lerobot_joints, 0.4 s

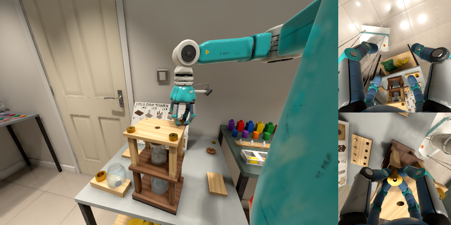R joints 35 85 -41 126 -95 84 136, 340 -383 317, 1 1 -100, -4 100 1, 19, tips 0 -16 122, 16 0 122, 0 17 123, -16 0 122. L joints 75 88 -41 129 -62 104 115, 307 320 527, 0 0 -100, 63 77 0, 77, tips 0 45 123, 45 0 123, 0 -46 123, -46 0 123. Torso joints 589. Base. Head -50 20. Camera 136 -71 484, 61 -72 -34, -77 -64 0
{"right_j1.pos": 34.8, "right_j2.pos": 85.4, "right_j3.pos": -40.6, "right_j4.pos": 126.0, "right_j5.pos": -95.3, "right_j6.pos": 83.7, "right_j7.pos": 136.1, "right_grip.pos": 15, "right_thumb_x.pos": 0.0, "right_thumb_y.pos": -15.6, "right_thumb_z.pos": 121.7, "right_index_x.pos": 16.3, "right_index_y.pos": 0.0, "right_index_z.pos": 122.4, "right_middle_x.pos": 0.0, "right_middle_y.pos": 16.6, "right_middle_z.pos": 122.7, "right_ring_x.pos": -15.9, "right_ring_y.pos": 0.0, "right_ring_z.pos": 122.3, "left_j1.pos": 75.2, "left_j2.pos": 88.2, "left_j3.pos": -41.3, "left_j4.pos": 128.9, "left_j5.pos": -62.4, "left_j6.pos": 104.0, "left_j7.pos": 114.8, "left_grip.pos": 61, "left_thumb_x.pos": 0.0, "left_thumb_y.pos": 45.4, "left_thumb_z.pos": 122.7, "left_index_x.pos": 45.0, "left_index_y.pos": 0.0, "left_index_z.pos": 122.7, "left_middle_x.pos": 0.0, "left_middle_y.pos": -45.5, "left_middle_z.pos": 122.8, "left_ring_x.pos": -46.0, "left_ring_y.pos": 0.0, "left_ring_z.pos": 123.3, "t1.pos": 589.0, "forward.pos": 0.0, "left.pos": 0.0, "turn_left.pos": 0.0, "pan.pos": -49.9, "tilt.pos": 19.9}

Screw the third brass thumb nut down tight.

{"right_j1.pos": 34.8, "right_j2.pos": 85.5, "right_j3.pos": -40.6, "right_j4.pos": 126.1, "right_j5.pos": -95.3, "right_j6.pos": 83.7, "right_j7.pos": 136.1, "right_grip.pos": 23, "right_thumb_x.pos": 0.0, "right_thumb_y.pos": -20.4, "right_thumb_z.pos": 121.2, "right_index_x.pos": 20.8, "right_index_y.pos": 0.0, "right_index_z.pos": 122.1, "right_middle_x.pos": 0.0, "right_middle_y.pos": 21.1, "right_middle_z.pos": 122.4, "right_ring_x.pos": -20.6, "right_ring_y.pos": 0.0, "right_ring_z.pos": 122.0, "left_j1.pos": 75.2, "left_j2.pos": 88.2, "left_j3.pos": -41.3, "left_j4.pos": 128.9, "left_j5.pos": -62.4, "left_j6.pos": 104.0, "left_j7.pos": 114.8, "left_grip.pos": 62, "left_thumb_x.pos": 0.0, "left_thumb_y.pos": 45.3, "left_thumb_z.pos": 122.7, "left_index_x.pos": 45.3, "left_index_y.pos": 0.0, "left_index_z.pos": 122.5, "left_middle_x.pos": 0.0, "left_middle_y.pos": -46.1, "left_middle_z.pos": 122.7, "left_ring_x.pos": -46.0, "left_ring_y.pos": 0.0, "left_ring_z.pos": 123.4, "t1.pos": 589.0, "forward.pos": 0.2, "left.pos": 0.0, "turn_left.pos": 0.0, "pan.pos": -49.9, "tilt.pos": 20.0}
